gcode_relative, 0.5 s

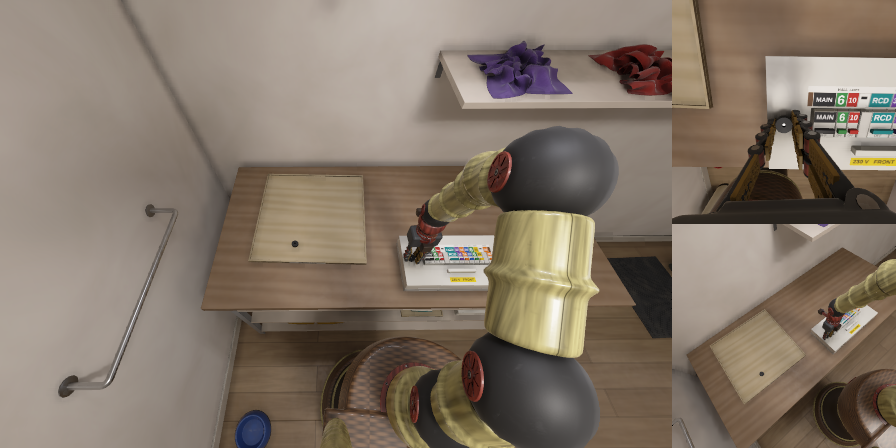R 478 -44 907, 0 0 -100, 14 -99 0, 25. Base. Camera 47 197 1759, 54 4 -84, 8 -100 0

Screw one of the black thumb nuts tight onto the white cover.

G91 G1 X0.0 Y0.0 Z0.0 A0.0 B0.0 C0.1 S40.0
